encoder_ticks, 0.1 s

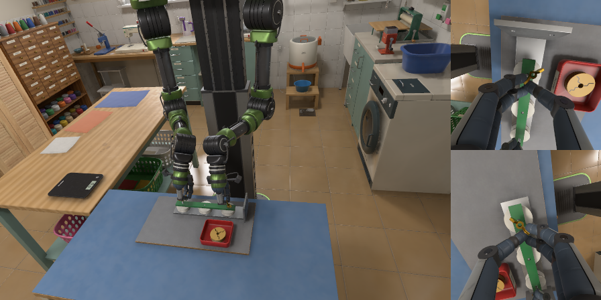R joints -26 1 98 -23 -71 -145, 481 -78 940, -8 -6 -100, -99 14 7, 0, tips 0 -5 144, 12 8 147, -12 5 146. L joints -23 0 98 -18 -67 -156, 491 85 940, -6 7 -100, 100 0 -6, 0, tips 0 6 144, 12 -7 146, -12 -2 145. Torso joints 785. Base. Camera 1195 307 1710, -78 -21 -58, -18 98 -11
1757,2054,3165,1782,1244,393,0,0,-5,144,12,8,147,-12,5,146,1784,2053,3167,1843,1289,277,0,0,6,144,12,-7,146,-12,-2,145,785,0,0,2048

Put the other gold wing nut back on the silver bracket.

1758,2056,3163,1784,1245,392,0,0,-2,143,12,4,145,-12,4,145,1768,2043,3177,1842,1283,286,0,0,-1,141,12,0,143,-12,2,143,785,0,0,2048
